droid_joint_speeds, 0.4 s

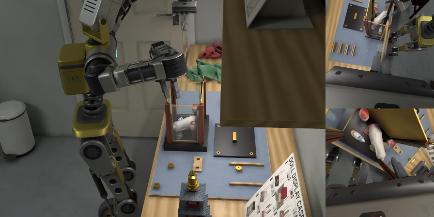R joints 105 17 -101 121 -89 97 -119, 334 -77 233, 19 -31 -93, 62 -70 36, 61. L joints 132 54 -118 86 144 -90 108, 431 228 414, -12 -52 -84, -98 22 1, 3. Torso joints 466. Base. Camera 217 -1663 1186, 4 84 -54, 99 -8 -6

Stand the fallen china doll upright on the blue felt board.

[-0.09, 0.02, -0.17, 0.09, -0.27, -0.07, 0.02, 0.45, 0.00, 0.00, 0.00, 0.00, 0.00, 0.00, 0.00, 1.00, 0.000, 0.000, 0.000, 0.000]
